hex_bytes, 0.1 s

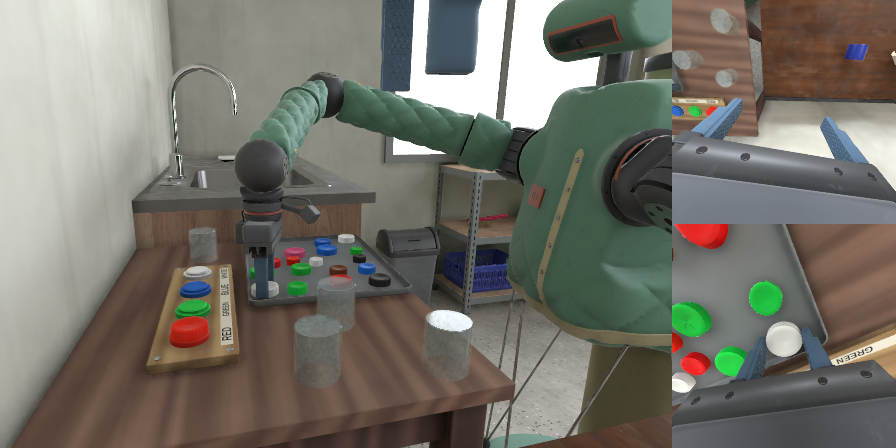R -122 282 690, 0 100 0, -2 0 -100, 47. L 47 -33 257, 0 100 0, 6 0 -100, 110. Camera 301, 0 24 97, 100 -1 0

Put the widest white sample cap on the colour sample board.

8067F879A8008008009FF7FF7FF800800800800000
